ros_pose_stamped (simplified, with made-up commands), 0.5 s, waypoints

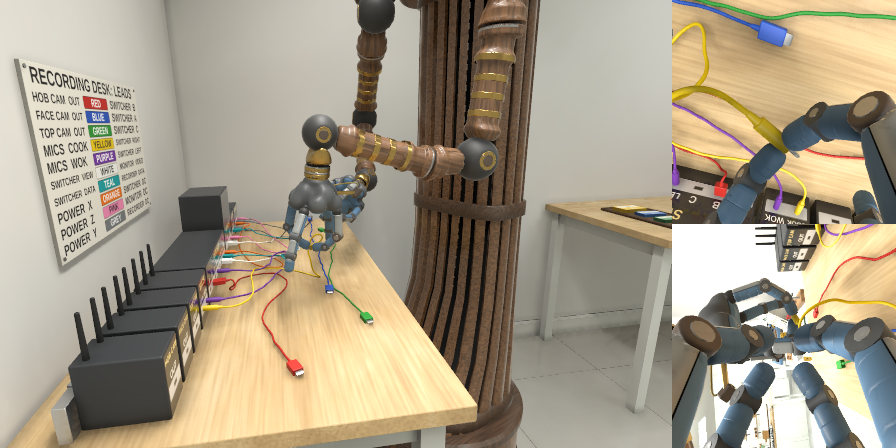R 389 -74 189, 85 50 -16, -46 56 -69, 29, tips 0 -24 179, 25 0 179, 0 25 179, -25 0 179. L 537 71 132, 6 -11 -99, -57 81 -13, 5, tips 0 12 162, 115 0 177, -1 -13 162, -115 0 177. Base. Camera 990 892 436, -52 -81 -25, -84 55 -3
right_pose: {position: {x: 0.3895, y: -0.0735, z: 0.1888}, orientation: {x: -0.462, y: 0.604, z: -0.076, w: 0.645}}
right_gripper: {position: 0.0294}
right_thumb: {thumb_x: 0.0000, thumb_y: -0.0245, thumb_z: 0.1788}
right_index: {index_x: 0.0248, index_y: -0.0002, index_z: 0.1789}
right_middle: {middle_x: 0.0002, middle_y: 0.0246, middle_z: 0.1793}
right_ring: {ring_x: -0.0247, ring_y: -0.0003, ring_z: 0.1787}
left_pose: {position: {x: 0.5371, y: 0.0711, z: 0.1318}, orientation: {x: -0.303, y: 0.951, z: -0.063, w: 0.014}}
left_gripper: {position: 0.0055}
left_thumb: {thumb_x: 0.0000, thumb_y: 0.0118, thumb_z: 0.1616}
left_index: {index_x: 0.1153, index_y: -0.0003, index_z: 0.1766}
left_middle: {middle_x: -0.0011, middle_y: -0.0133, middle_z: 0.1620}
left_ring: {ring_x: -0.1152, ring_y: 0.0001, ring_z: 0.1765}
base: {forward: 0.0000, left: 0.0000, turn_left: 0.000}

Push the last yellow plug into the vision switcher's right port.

right_pose: {position: {x: 0.3894, y: -0.0736, z: 0.1888}, orientation: {x: -0.462, y: 0.604, z: -0.076, w: 0.645}}
right_gripper: {position: 0.0297}
right_thumb: {thumb_x: 0.0000, thumb_y: -0.0246, thumb_z: 0.1789}
right_index: {index_x: 0.0251, index_y: -0.0002, index_z: 0.1790}
right_middle: {middle_x: 0.0000, middle_y: 0.0252, middle_z: 0.1795}
right_ring: {ring_x: -0.0246, ring_y: -0.0003, ring_z: 0.1787}
left_pose: {position: {x: 0.5679, y: 0.1156, z: 0.0717}, orientation: {x: -0.504, y: 0.863, z: -0.001, w: 0.001}}
left_gripper: {position: 0.0000}
left_thumb: {thumb_x: 0.0000, thumb_y: 0.0060, thumb_z: 0.1569}
left_index: {index_x: 0.1165, index_y: -0.0002, index_z: 0.1765}
left_middle: {middle_x: -0.0011, middle_y: -0.0049, middle_z: 0.1563}
